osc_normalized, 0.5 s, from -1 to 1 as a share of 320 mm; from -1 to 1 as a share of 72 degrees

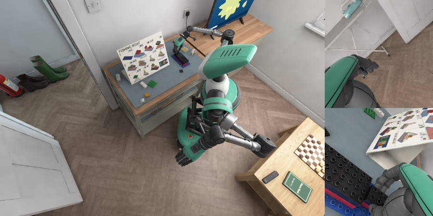R 392 -489 65, 8 1 -100, 69 72 6, 25, tips 15 27 124, 23 67 125, 6 67 125, -10 43 56, -21 42 51. L 245 500 265, 0 1 -100, -77 -64 0, 96, tips 15 12 123, 21 -106 124, 4 -106 125, -13 -107 122, -28 -104 102. Base. Camera 379 674 1054, 4 -46 -88, -98 -17 4

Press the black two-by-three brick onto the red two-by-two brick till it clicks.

[0.002, 0.009, -0.011, 0.000, 0.000, 0.000, 0.79, 0.000, 0.000, 0.000, 0.000, 0.000, 0.000, 0.000, 0.000, 0.000, 0.000, 0.000, 0.000, 0.000, 0.000, 0.000, 0.000, 0.000, 0.000, 0.000, 0.000, 0.000, -1.00, 0.000, 0.000, 0.000, 0.000, 0.000, 0.000, 0.000, 0.000, 0.000, 0.000, 0.000, 0.000, 0.000, 0.000, 0.000, 0.000, 0.000, 0.000]
